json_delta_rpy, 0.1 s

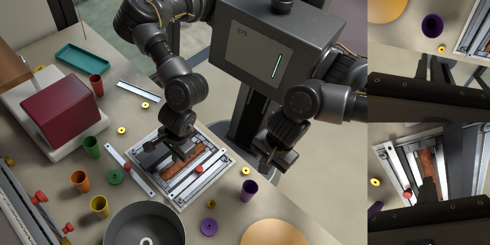R 516 -1 73, 0 0 -100, -12 -99 0, 0. L 395 224 122, 0 -1 -100, -11 -99 1, 8. Base. Camera 855 281 886, -46 -35 -82, -64 77 3

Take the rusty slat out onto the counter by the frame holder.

{}
